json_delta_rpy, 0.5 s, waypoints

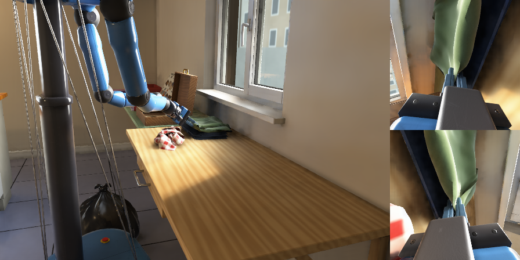R 593 68 869, 80 -18 -57, 56 -13 82, 9. L 630 228 869, 80 -18 -58, -56 13 -82, 9. Base. Camera -297 -1332 1264, 52 82 -25, 85 -53 2

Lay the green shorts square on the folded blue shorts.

{"right": {"position": {"x": -13.6, "y": 1.9, "z": 11.0}, "rotation": {"roll": -0.1, "pitch": -0.1, "yaw": 0.0}, "grip": 0.36}, "left": {"position": {"x": -13.4, "y": 3.4, "z": 11.0}, "rotation": {"roll": -0.1, "pitch": -0.1, "yaw": 0.1}, "grip": 0.36}, "base": {"forward": 0.0, "left": -0.1, "turn_left": 0.0}}
